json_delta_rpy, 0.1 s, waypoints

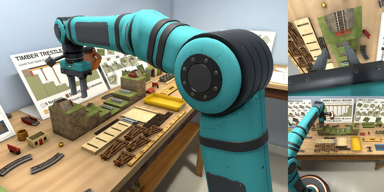R 620 431 155, 0 -1 -100, 59 80 0, 45. Base. Camera -134 241 445, 92 -6 -38, -7 -100 -1

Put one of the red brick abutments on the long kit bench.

{"arm": {"position": {"x": -4.7, "y": 24.8, "z": 6.8}, "rotation": {"roll": 0.4, "pitch": -0.2, "yaw": 0.0}}, "base": {"forward": 0.6, "left": -0.4, "turn_left": 0.0}}
